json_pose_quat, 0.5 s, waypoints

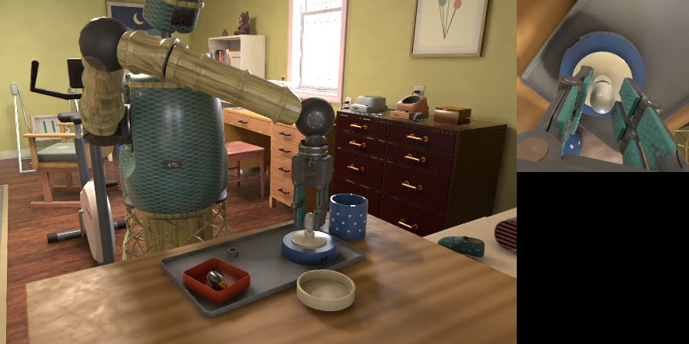R 668 316 91, 1 -1 -100, -64 -77 0, 34. Camera 1493 42 443, -95 18 -27, 18 98 0
{"arm": {"position": [0.668, 0.316, 0.091], "rotation": [0.003, 0.941, -0.339, 0.005], "gripper": 0.034}}

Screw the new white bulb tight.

{"arm": {"position": [0.668, 0.315, 0.091], "rotation": [0.003, 0.940, -0.341, 0.005], "gripper": 0.017}}
